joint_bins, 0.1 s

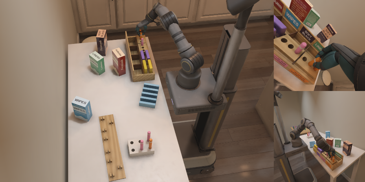R joints 54 47 -36 78 70 73 -111, 277 -460 118, 5 0 -100, 100 1 5, 13, tips 12 27 105, 18 54 105, 3 51 106. Torso joints 575. Base. Camera 534 1112 1373, -9 -64 -76, -99 14 1

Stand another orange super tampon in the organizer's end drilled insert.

128 128 128 128 128 128 128 80 128 126 128 128 129 128 128 130 128 128 128 128 128
